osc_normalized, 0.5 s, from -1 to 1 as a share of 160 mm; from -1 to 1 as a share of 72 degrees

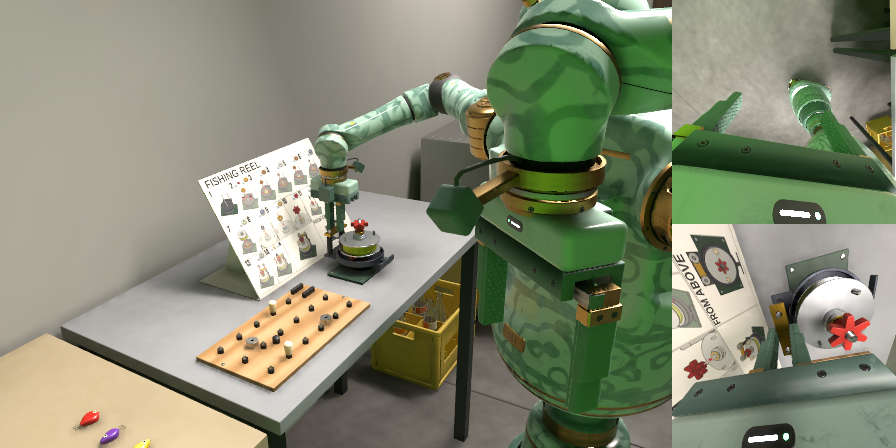R 263 -614 102, 1 0 -100, -64 77 0, 17. L 390 372 401, 0 0 -100, 0 -100 0, 110. Base. Camera 639 707 670, -25 -89 -38, -96 29 -4

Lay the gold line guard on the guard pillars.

[0.016, -0.001, -0.032, 0.000, 0.000, 0.000, 0.87, 0.000, 0.000, 0.000, 0.000, 0.000, 0.000, -1.00, 0.000, 0.000, 0.000]
